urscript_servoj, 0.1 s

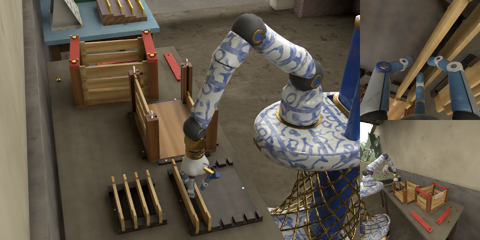R joints -14 44 2 110 -2 27 17, 476 119 834, -1 1 -100, 100 1 -1, 36, tips 0 -26 147, 22 13 146, -23 13 147. Torso joints 580. Base. Camera 819 1202 1953, -21 -78 -59, -97 26 0
servoj([-0.2413, 0.7597, 0.0378, 1.9238, -0.0308, 0.4645, 0.2905])
rq_move(190)
set_thumb([0.000, -0.026, 0.147])
set_index([0.022, 0.013, 0.146])
set_middle([-0.023, 0.013, 0.147])
set_torso([0.580])
set_base([0.000, 0.000, 0.0000])

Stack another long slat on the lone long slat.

servoj([-0.2494, 0.7727, 0.0320, 1.9244, -0.0331, 0.4437, 0.2961])
set_middle([-0.024, 0.013, 0.147])
set_base([0.000, 0.000, 0.0003])
